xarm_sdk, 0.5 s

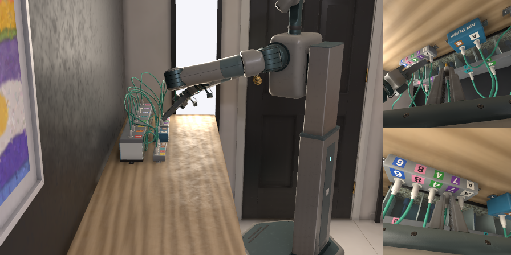R 803 68 55, 47 55 -70, -76 65 0, 10. L 640 154 180, 71 12 -69, -17 99 0, 10. Base. Camera -860 2241 827, 53 -79 -29, -83 -56 1
right.set_servo_cartesian([803.0, 67.7, 55.3, -179.6, 45.9, -130.1])
right.set_gripper_position(68)
left.set_servo_cartesian([639.7, 154.1, 180.4, 180.0, 46.1, -170.4])
left.set_gripper_position(68)
base.move(0.0, 0.0, 0.0)

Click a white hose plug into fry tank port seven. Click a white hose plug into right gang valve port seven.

right.set_servo_cartesian([800.2, 62.6, 31.0, -179.9, 42.9, -130.4])
right.set_gripper_position(0)
left.set_servo_cartesian([642.2, 154.4, 179.0, 180.0, 45.9, -170.4])
left.set_gripper_position(0)
base.move(-0.1, 0.0, 0.0)
